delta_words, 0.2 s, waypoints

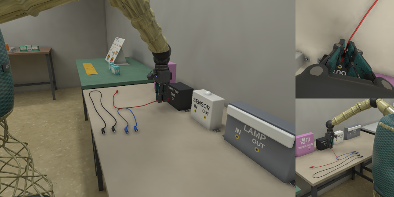R 71 343 932, 3 100 2, -38 -1 93, 11. Base. Camera 400, 0 35 94, 100 0 0

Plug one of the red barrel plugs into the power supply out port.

R right 12 away 8 tipaway 0 close 11 B500500500
